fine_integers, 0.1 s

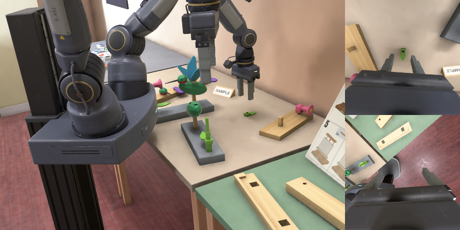R 406 -331 400, 0 0 -100, 0 -100 0, 110. L 472 314 94, -1 2 -100, -65 76 2, 46. Base. Camera 490 -1111 633, -20 90 -39, 98 17 -10
40573,-33066,40020,-31403,3,26,11000,47249,31411,9414,10876,-29421,-287,4642,0,0,0

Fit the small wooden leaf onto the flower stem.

40568,-33074,40023,-31404,4,14,11000,47485,32476,6609,11642,-29211,-1,4642,-8,-6,-1
